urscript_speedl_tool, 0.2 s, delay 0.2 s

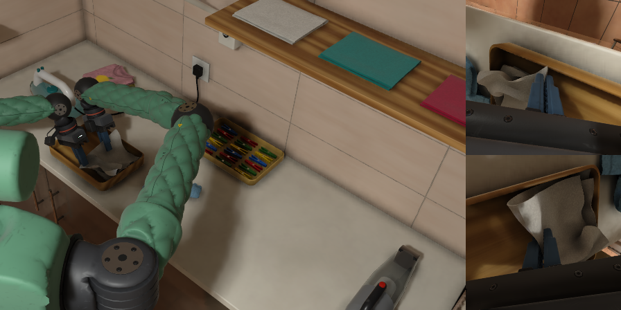R -326 1289 1392, 28 91 -30, 71 -41 -57, 4. L -390 1288 1311, 34 91 -23, -71 41 57, 2. Base. Camera 1340, 6 68 73, 100 -8 0

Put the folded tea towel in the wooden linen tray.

speedl(in_tool([-0.001, -0.079, -0.015, -0.04, 0.01, 0.01]), a=5) # right
rq_move(242) # right
speedl(in_tool([-0.001, 0.079, -0.017, 0.04, 0.02, 0.00]), a=5) # left
rq_move(245) # left
set_base([0.000, 0.000, 0.00])
